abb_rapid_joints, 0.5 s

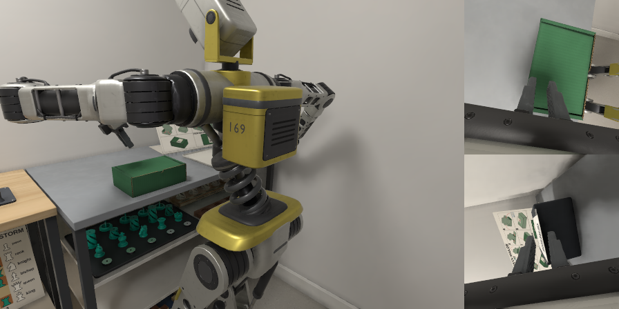R joints 88 94 -142 80 -96 -43 98, 401 -628 878, 97 -13 -20, -21 -4 -98, 22. L joints 86 34 -88 85 -73 67 -44, 503 54 961, -1 -50 -87, -100 1 0, 19. Torso joints 410. Base. Camera -428 494 1217, 65 -71 -29, -73 -68 3
T_ROB_R: MoveAbsJ [88.2,94.2,-142.3,80.2,-95.8,-42.6,98.1], vmax, fine, tool0;
T_ROB_R: g_MoveTo 21.5;
T_ROB_L: MoveAbsJ [85.9,33.6,-88.0,84.8,-73.2,66.8,-43.8], vmax, fine, tool0;
T_ROB_L: g_MoveTo 19.0;
Set_torso [410.1];
Set_base [0.0,0.0,0.0];

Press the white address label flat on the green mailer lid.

T_ROB_R: MoveAbsJ [87.6,93.3,-142.3,79.5,-94.8,-43.1,98.0], vmax, fine, tool0;
T_ROB_R: g_MoveTo 0.0;
